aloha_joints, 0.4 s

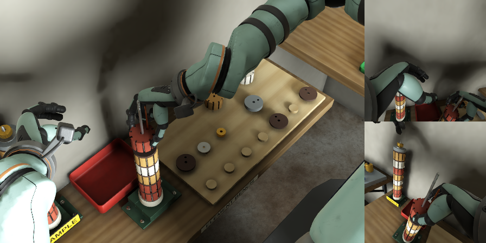R joints 79 37 -76 114 59 -77 128, 454 63 249, -3 45 -89, 100 9 1, 26, tips 14 13 105, 12 64 105, 5 37 53. L joints 27 45 4 126 91 -86 91, 470 181 380, 8 -81 -57, -100 -9 -1, 40, tips 13 -13 104, 18 -65 105, 4 -66 105. Torso joints 266. Base. Camera 32 378 949, 44 -43 -79, -71 -70 -2
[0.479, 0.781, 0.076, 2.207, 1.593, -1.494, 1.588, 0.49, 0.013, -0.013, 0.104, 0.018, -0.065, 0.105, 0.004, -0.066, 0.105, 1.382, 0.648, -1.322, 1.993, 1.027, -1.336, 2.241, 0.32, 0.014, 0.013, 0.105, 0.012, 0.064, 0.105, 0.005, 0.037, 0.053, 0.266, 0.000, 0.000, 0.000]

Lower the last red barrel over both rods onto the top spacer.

[0.474, 0.776, 0.075, 2.204, 1.589, -1.491, 1.581, 0.50, 0.012, -0.013, 0.104, 0.018, -0.065, 0.105, 0.004, -0.066, 0.105, 1.357, 0.636, -1.349, 1.972, 0.976, -1.305, 2.241, 0.13, 0.016, 0.031, 0.101, 0.015, 0.047, 0.102, 0.005, 0.037, 0.053, 0.268, 0.000, 0.000, 0.000]
